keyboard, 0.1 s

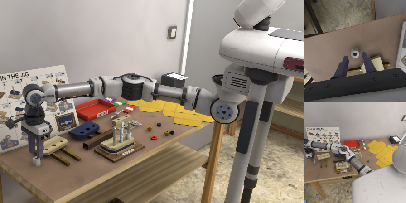R -371 671 1098, 0 100 0, -77 0 64, 39. Base. Camera 1547, 3 37 93, 100 -9 0

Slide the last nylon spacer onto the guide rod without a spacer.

> f8
